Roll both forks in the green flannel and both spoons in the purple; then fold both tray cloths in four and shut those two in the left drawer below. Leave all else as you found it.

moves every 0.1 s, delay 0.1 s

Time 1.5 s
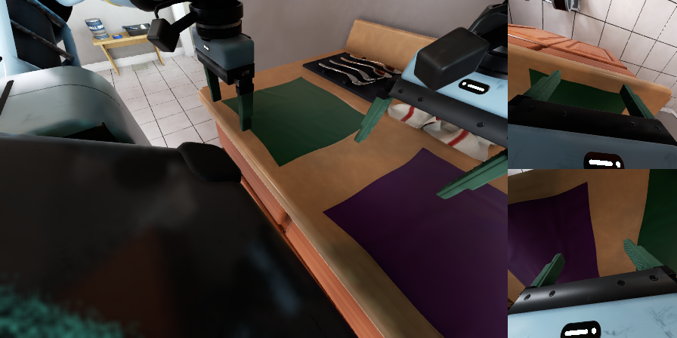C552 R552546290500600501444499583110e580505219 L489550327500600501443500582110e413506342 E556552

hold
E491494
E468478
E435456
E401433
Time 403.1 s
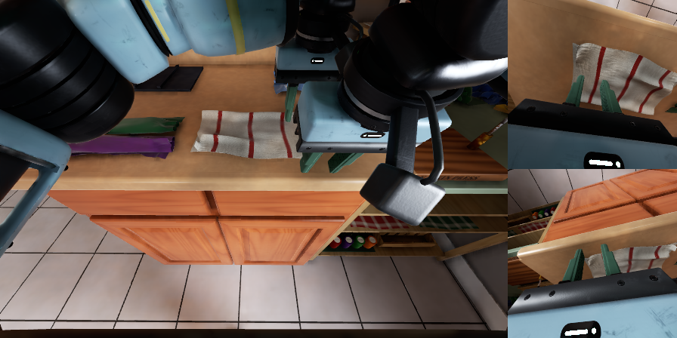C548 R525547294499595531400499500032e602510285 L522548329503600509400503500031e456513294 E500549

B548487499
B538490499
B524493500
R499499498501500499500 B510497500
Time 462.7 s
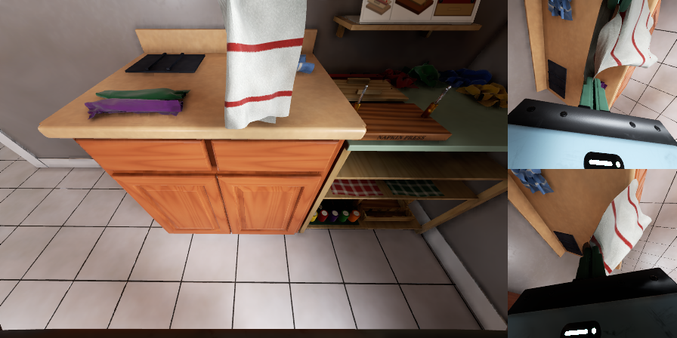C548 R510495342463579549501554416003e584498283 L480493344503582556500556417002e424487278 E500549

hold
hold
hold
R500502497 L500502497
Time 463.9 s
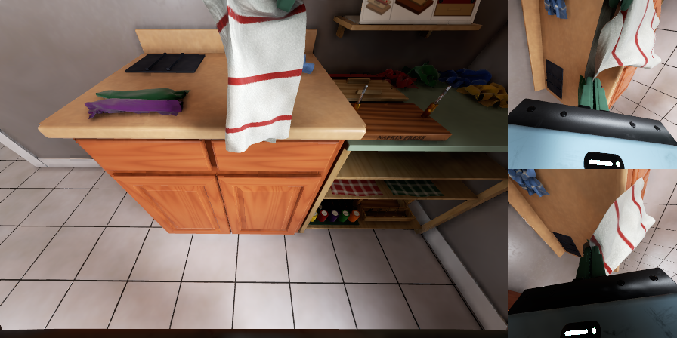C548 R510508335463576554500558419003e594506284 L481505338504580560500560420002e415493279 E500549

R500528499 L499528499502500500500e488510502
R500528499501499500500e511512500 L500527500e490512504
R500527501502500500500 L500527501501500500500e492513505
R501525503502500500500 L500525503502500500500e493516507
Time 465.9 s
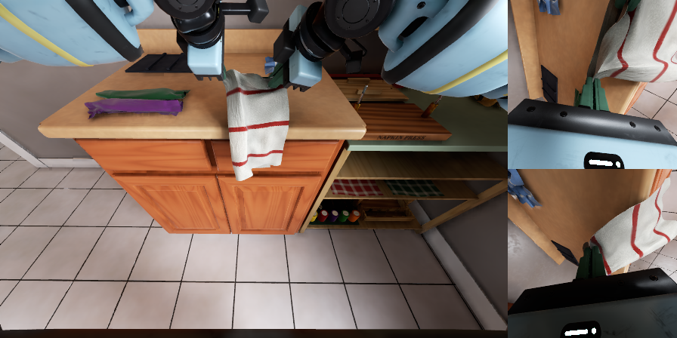C548 R511539354463570561500565424003e598525288 L481537358504573568499568427002e412513289 E500549

R500504513501500500500 L500504515
R500503514 L500503515
R500502514 L501503515
R500502514 L501503515
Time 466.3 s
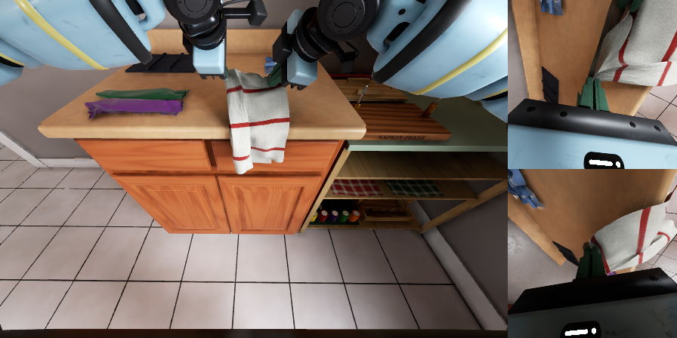C548 R511541360463570561500566425003e595526289 L481539365504573568500568427002e414515290 E500549

R500502514e493498503 L500502515
R500502514 L500502515
R500501514 L500502514e507500502
R500502514 L501501513
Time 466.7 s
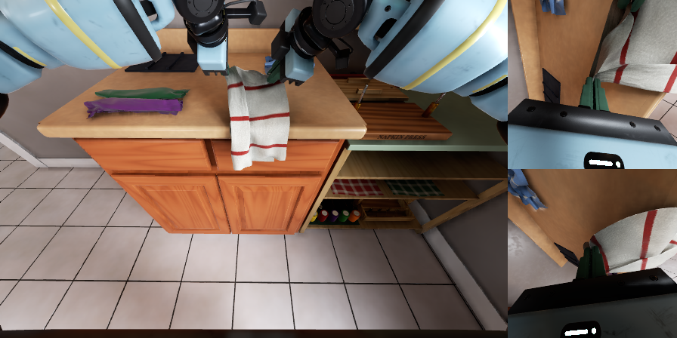C548 R511541366463570561500566425003e592525290 L481540371504573568500568427002e417515291 E500549

R500502512 L500501512
R500502510 L500502510
R500500507 L501501508
R500500504
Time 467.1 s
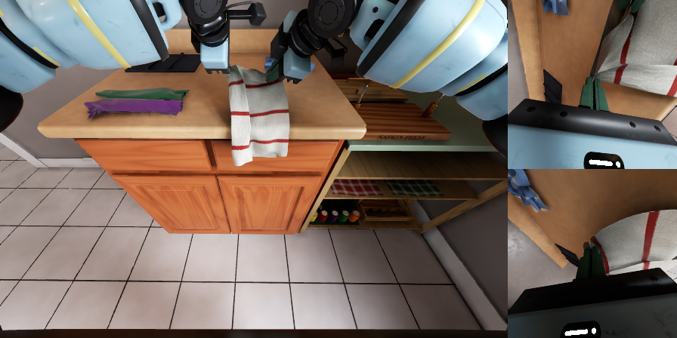C548 R511542370463570561500566425003e590526291 L481541376504573569500569427002e420516292 E500549

L500500501
hold
hold
hold
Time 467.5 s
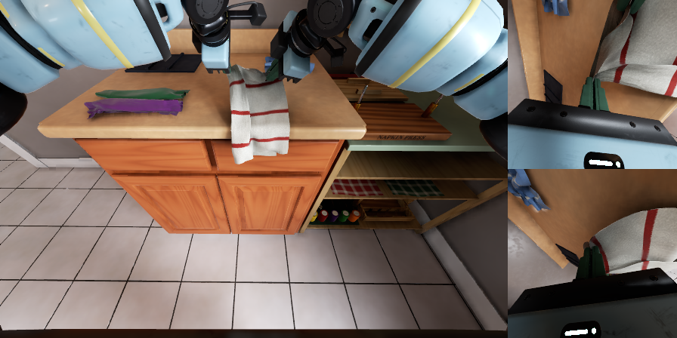C548 R510542370463570561500566425003e590526291 L481541376504573569500569427002e420516292 E500549

hold
hold
hold
R500501502 L500501503
R500502505 L500503506
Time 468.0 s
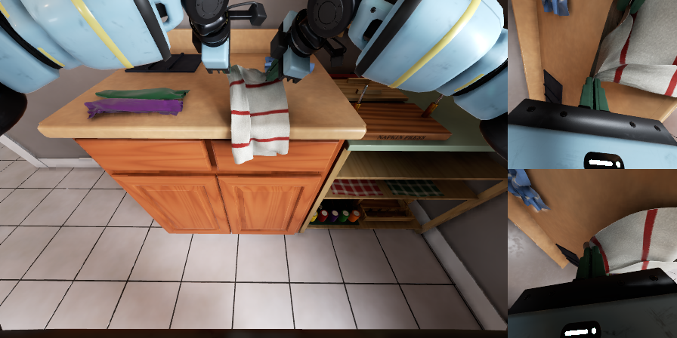C548 R511542371463570561500566425003e590526291 L481541376504573569500569427002e420517292 E500549

R500504508 L500505508
R500505510 L500506510
R501506511 L501507511
R501506512 L501508512
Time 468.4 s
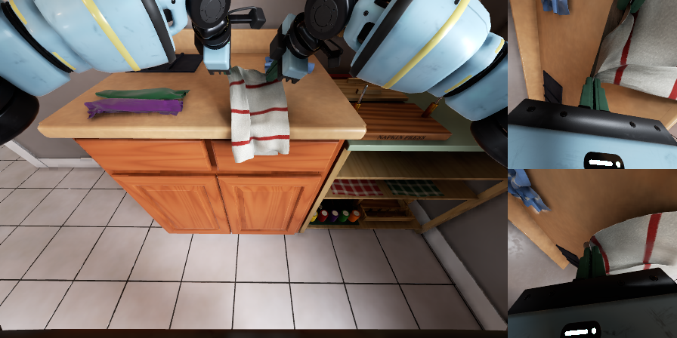C548 R511544375463570561500566425003e587528292 L481543380504573569500569427002e423518293 E500549

R500506513501500500500 L500508513
R500506513 L500507513
R501507512 L501507513
R500507512 L501508513
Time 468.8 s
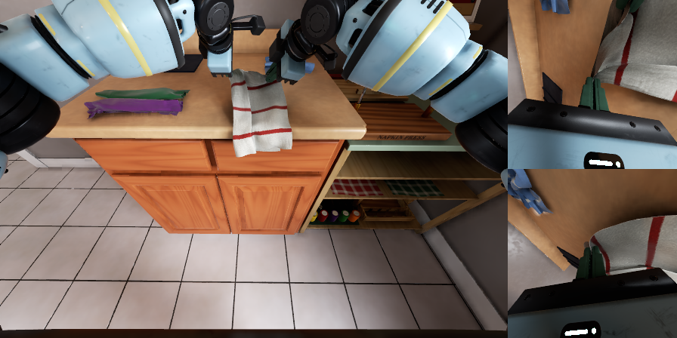C548 R511547380463569562500566425003e584529293 L481547386504573569500569427002e427521294 E500549

R500507512 L501509512e510501502
R500507512 L500509512e508502501
R500508510 L500509511
R500509510 L500511511
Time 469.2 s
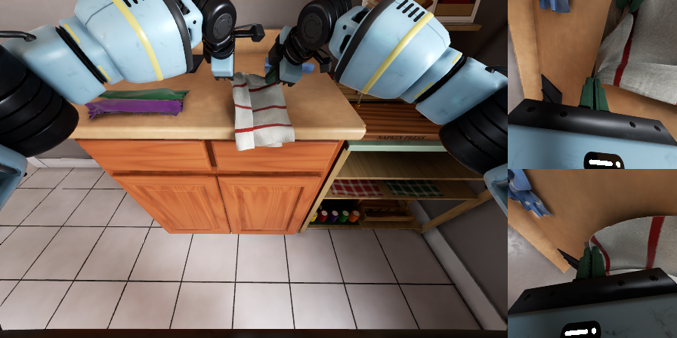C548 R511551385463569561500566425003e580531295 L481551391503573569500569427002e431523295 E500549

R500508511 L500510511
R500509510 L501510511
R500509509 L500510511
R500509510 L500510511
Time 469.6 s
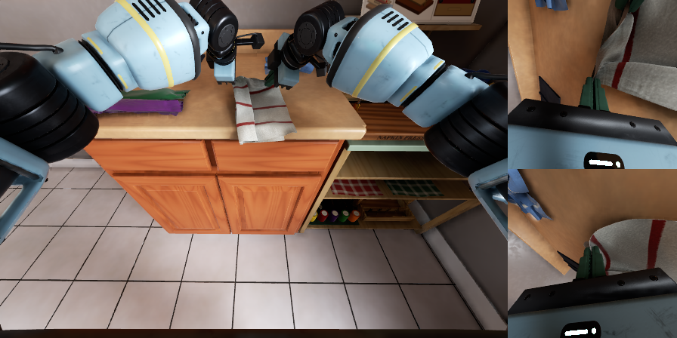C548 R511555390463569562500566425003e577533295 L481556396503573569500569427002e435526296 E500549

R499508509 L500510510
R500508508 L500508509
R500506506 L500507507
R500505504 L501505505
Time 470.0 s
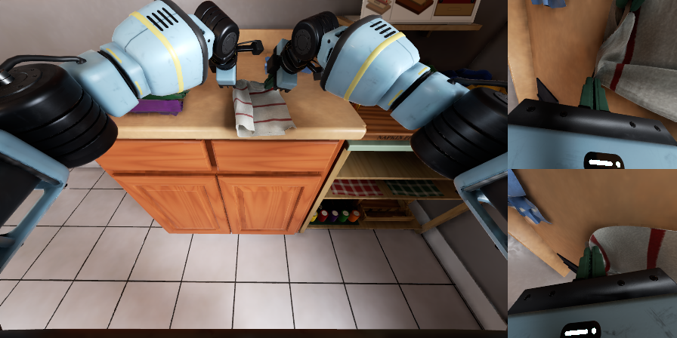C548 R511558393463569561500566425003e573535296 L480560400503573569500569427002e440528296 E500549

R500503502 L501502503
R500501501 L500500501
hold
hold
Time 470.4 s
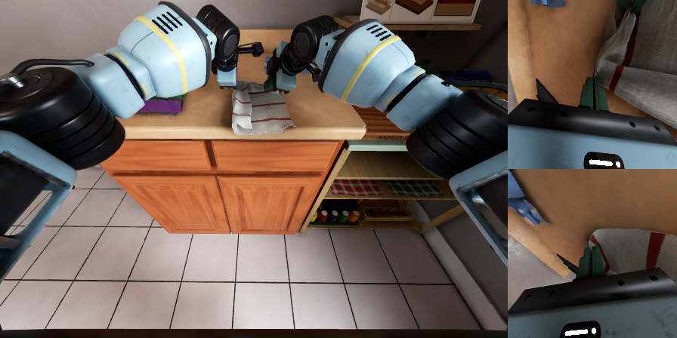C548 R511559394463569562500567425003e573535296 L481561400503573569500569427002e441529296 E500549

hold
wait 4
R500498499 L500498499
R500496498 L500495497
R500493497501500500500 L500492495501501500500
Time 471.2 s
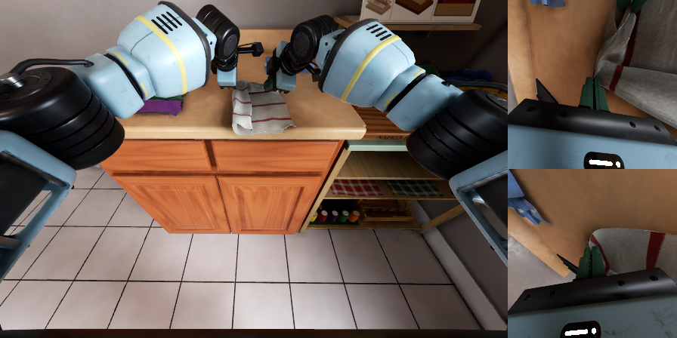C548 R511558393463569562500567425003e573535296 L481560400503573569500569427002e440528296 E500549

R500492496502500500500 L499490494502501499500
R500491495502500500500 L500488494502500499500
R500491495502500500500e509492498 L500488493502500500500
R500490494502500500500e508493498 L500487492502500500500e488491499
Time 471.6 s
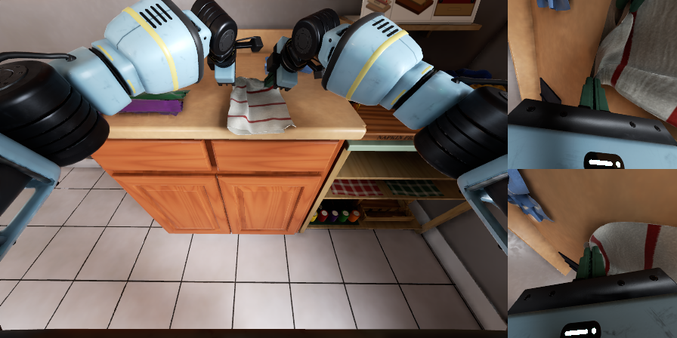C548 R510555391463568563500568427003e577533295 L481555397504571570500571429002e435526296 E500549

R500490494502501500500e508495498 L499487492502500500500e490490497
R499490493502500500500 L500487491502500500500
R500491493503500500500 L500490491503500500500
R501490492503500500500 L501489491504500500500
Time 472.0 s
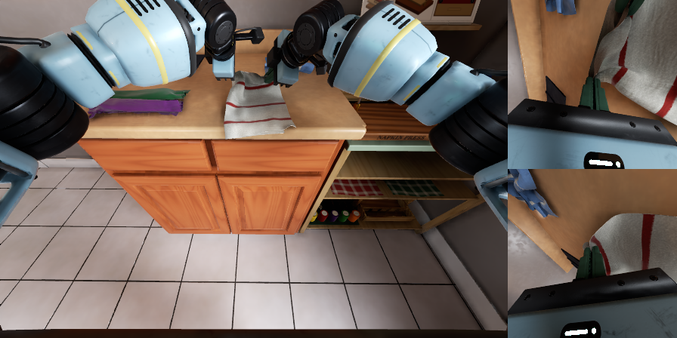C548 R511550389463566566500571429003e580531295 L481549394504568573500573432002e430522295 E500549

R500491491503500500500 L500490490503500500500
R500491492503500500500 L500489489503500500500
R500492492503500500500 L500489489503500500500
R501492491503500500500 L501489490504500500500
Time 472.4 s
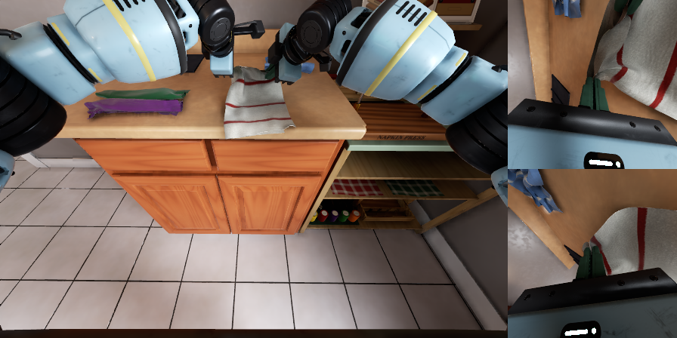C548 R510546385463562569500574433003e584530293 L481545389504565576500576435002e425520294 E500549

R501492491504500500500 L500490490504500500500
R500492491504500500500 L500491489503500500500
R500493491504500500500 L500491489503500500500
R500494490504500500500 L501492488505500500500
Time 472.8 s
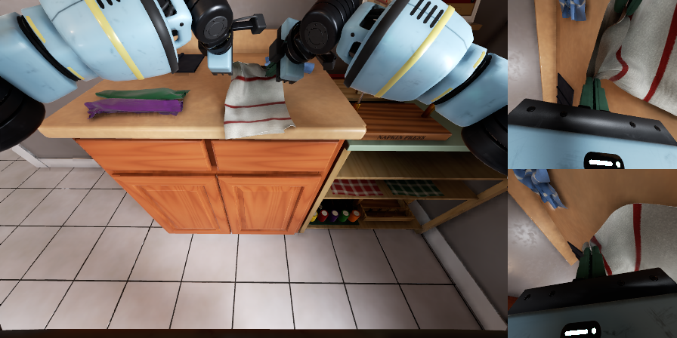C548 R511543381463558572500578437003e589529292 L481540385504560580500580439002e420519293 E500549

R501495489505500500500 L500494487506500500500e488495496
R501496489506499500500 L500496487506500500500
R500496489506499500500 L500496486505500500500
R500497489506500500500 L500496486506500500500
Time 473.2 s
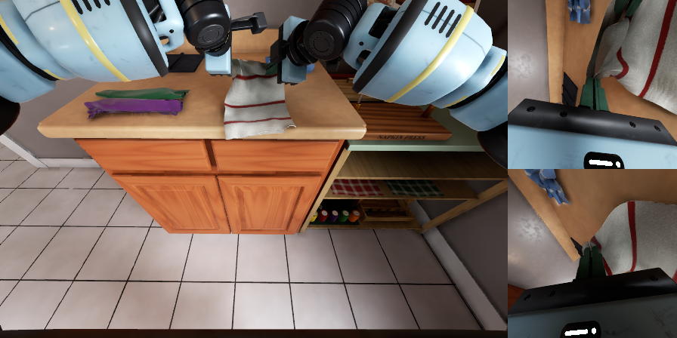C548 R511540376463552577500583444003e594530290 L482537379504554584500584446002e415517291 E500549

R501497489506500500500 L501496487506500500500
R501498489505500500500e509499496 L501496488506500500500e493508500
R501498490505500500500 L501496488505500500500e493512501
R500498492504500500500 L500498491504500499500e494508500
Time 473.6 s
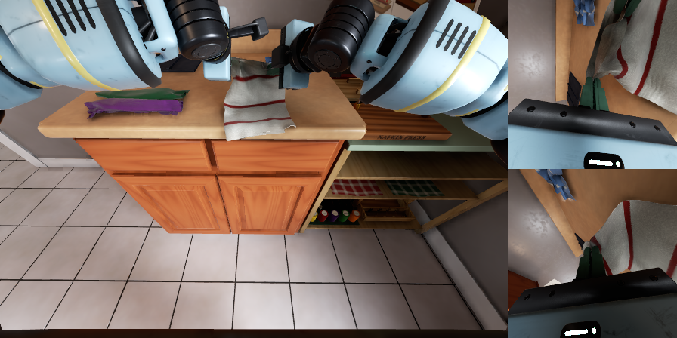C548 R511539372463545581500587451003e598530289 L482536373504546589499589454002e412520291 E500549

R500499494502500500500 L500499494e496506500
L500500497501500500500e500504501
L500499499e501502501
hold
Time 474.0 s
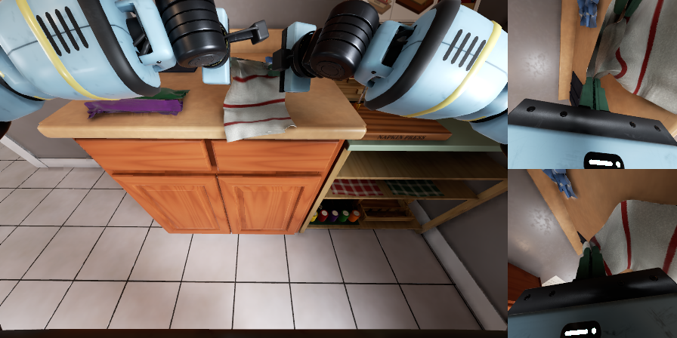C548 R511538369463543582500589454003e599530288 L482535371504543590500590457002e411522291 E500549

hold
hold
hold
R499500500
hold
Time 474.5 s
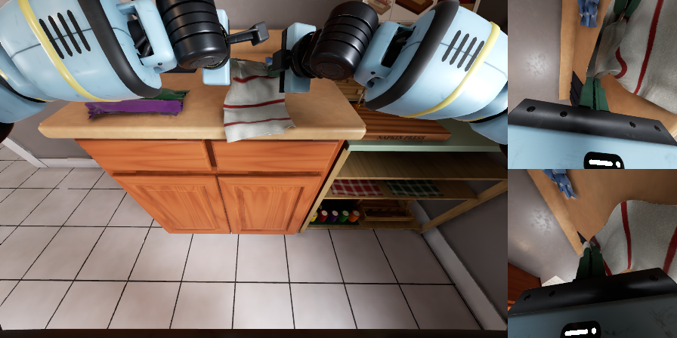C548 R511539370463543582500589454003e599531288 L482535371504543590500590456002e411522291 E500549

hold
hold
hold
R500501499501500500500 L501500497501500500500
R501502496502500500500e501502500 L501501494502499500500e499507501
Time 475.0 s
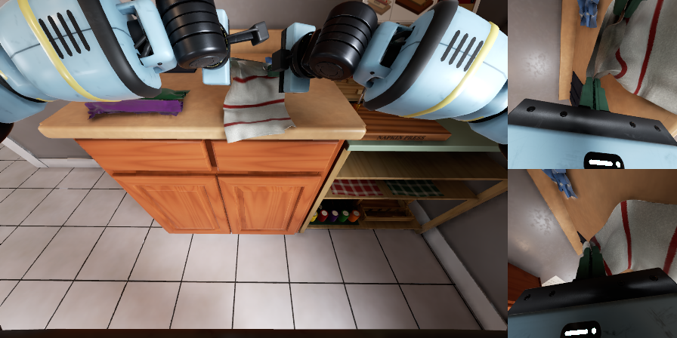C548 R511539369463543582500589454003e599531288 L482535370505543590500590457002e411522291 E500549

R501502493503499500500e503503499 L501502491503499500500e499511502
R501502492504498500500 L501502490504499500500e499513502
R501501491505498500500 L501502488505498500500e499514502
R501502490505499500500 L501503487505498500500e499516502
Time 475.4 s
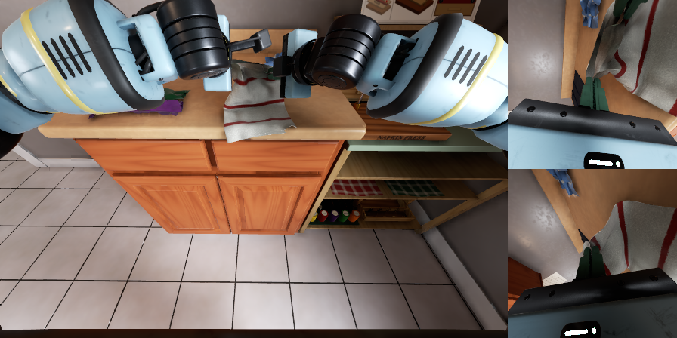C548 R512540366461538584501591459003e602533287 L483536366503538592501592462002e410527292 E500549

R501502490505499500500 L501502486505499500500e500519502
R501503490504499500500 L501503486505499500500e501520502
R501503490504498500500 L501504487505498500500e502520502
R501503490505498500500 L502503487505498500500e503521502
